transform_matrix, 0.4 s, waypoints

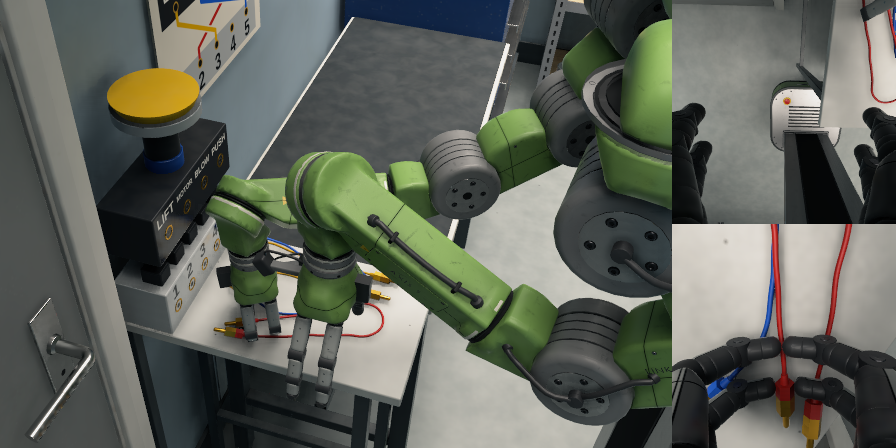R 512 -2 -2, -8 -4 -100, -46 89 0, 0, tips 18 -9 131, 18 7 131, -18 16 130, -18 -15 130. L 357 152 187, 0 0 -100, 0 -100 0, 126, tips 18 74 147, 18 -74 147, -18 -74 147, -18 74 147. Base. Camera 185 722 932, 21 -71 -67, -95 -30 3
right matrix: -0.884 -0.459 -0.082 0.512 -0.458 0.888 -0.039 -0.002 0.091 0.003 -0.996 -0.002; gripper: 0.000; thumb: 0.018 -0.009 0.131; index: 0.018 0.007 0.131; middle: -0.018 0.016 0.130; ring: -0.018 -0.015 0.130
left matrix: 1.000 0.000 -0.001 0.357 0.000 -1.000 -0.002 0.152 -0.001 0.002 -1.000 0.187; gripper: 0.126; thumb: 0.018 0.074 0.147; index: 0.018 -0.074 0.147; middle: -0.018 -0.074 0.147; ring: -0.018 0.074 0.147
base: 0.000 0.000 0.000

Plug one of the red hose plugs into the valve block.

right matrix: -0.885 -0.458 -0.086 0.511 -0.456 0.889 -0.041 -0.003 0.095 0.003 -0.995 -0.003; thumb: 0.018 -0.005 0.128; index: 0.018 -0.002 0.127; middle: -0.018 0.011 0.128; ring: -0.018 -0.010 0.128
left matrix: 1.000 0.000 0.000 0.358 0.000 -1.000 -0.001 0.152 0.000 0.001 -1.000 0.187
